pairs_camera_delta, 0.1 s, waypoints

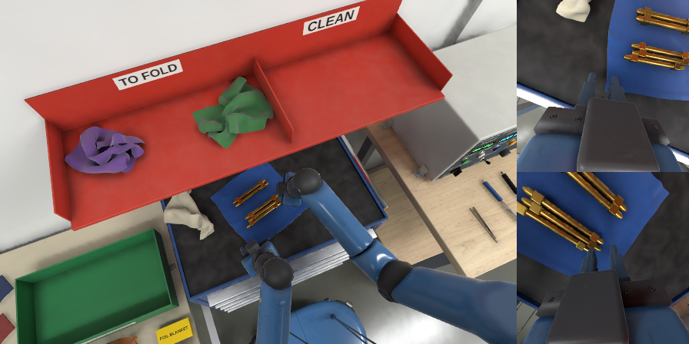R 82 74 1020, -20 21 96, 10 -97 23, 26. L -29 232 944, -33 -4 94, 80 -55 25, 26. Base. Camera 991, -2 -44 -90

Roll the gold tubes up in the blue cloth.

R: position x=+29 y=+7 z=-3 rotation rx=+0.9 ry=+0.9 rz=+15.9 | L: position x=+8 y=-5 z=+5 rotation rx=-0.2 ry=-0.3 rz=-0.3 | base forward=+0 left=+0 turn_left=+0.0
